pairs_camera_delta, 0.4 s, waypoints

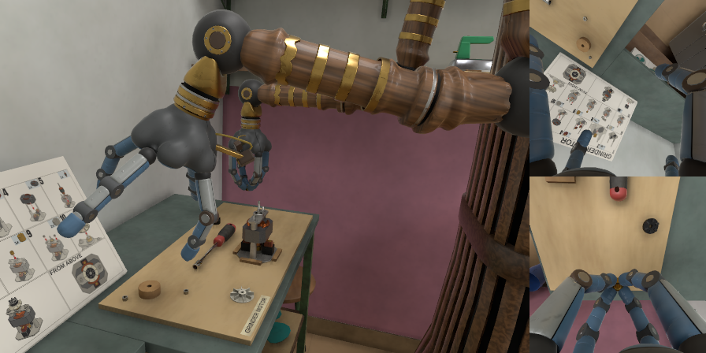R -52 24 1198, -5 96 27, -48 -26 84, 12, tips 0 -16 178, 16 0 179, 0 16 178, -16 0 179. L -185 60 582, -46 85 26, 81 52 -26, 155, tips 0 90 179, 143 0 160, 0 -84 179, -146 0 158. Base. Camera 471, 4 -96 -27

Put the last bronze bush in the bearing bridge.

R: position x=+14 y=-18 z=-94 rotation rx=-0.4 ry=+0.1 rz=-0.4 grip=-12 thumb thumb_x=+0 thumb_y=+9 thumb_z=-5 index index_x=-15 index_y=+0 index_z=-9 middle middle_x=+0 middle_y=-14 middle_z=-8 ring ring_x=+15 ring_y=+0 ring_z=-9 | L: position x=+0 y=+0 z=+0 grip=-30 thumb thumb_x=+0 thumb_y=-13 thumb_z=+0 index index_x=+3 index_y=+0 index_z=-3 middle middle_x=+0 middle_y=+19 middle_z=+0 ring ring_x=+0 ring_y=+0 ring_z=+0 | base forward=+0 left=+0 turn_left=+0.0
